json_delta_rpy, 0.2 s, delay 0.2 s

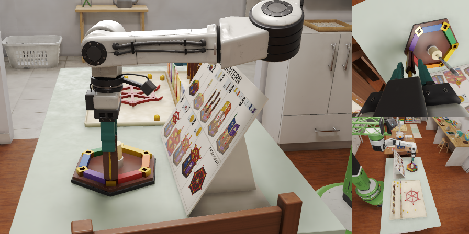R 772 222 128, 0 1 -100, -12 -99 -1, 39. Base. Camera 768 1096 557, -15 -91 -39, -99 15 2

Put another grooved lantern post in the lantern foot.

{"arm": {"position": {"x": -0.5, "y": -3.2, "z": 27.3}, "rotation": {"roll": 0.0, "pitch": 0.0, "yaw": -2.3}}}
